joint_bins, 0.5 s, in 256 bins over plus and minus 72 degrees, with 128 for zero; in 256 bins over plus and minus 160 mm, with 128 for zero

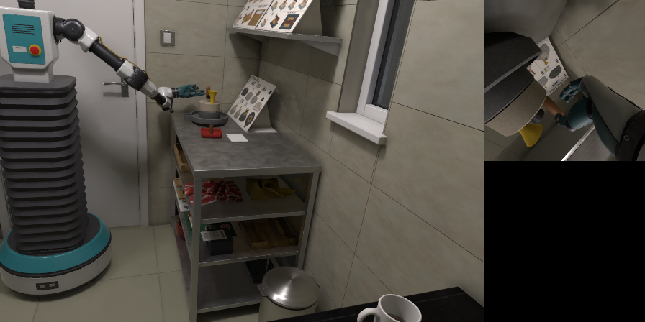R joints -13 53 56 -50 -67 26, 204 -817 1006, -56 -79 23, 80 -59 -10, 34, tips 15 23 124, 23 72 126, 6 71 125, -10 41 62, -21 39 56. Torso joints 415. Base. Camera -1827 -476 1390, 89 -28 -36, -27 -96 8

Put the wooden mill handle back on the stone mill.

126 131 156 138 109 108 90 128 128 128 128 128 128 128 128 128 128 128 129 128 128 129 128 128 128 128
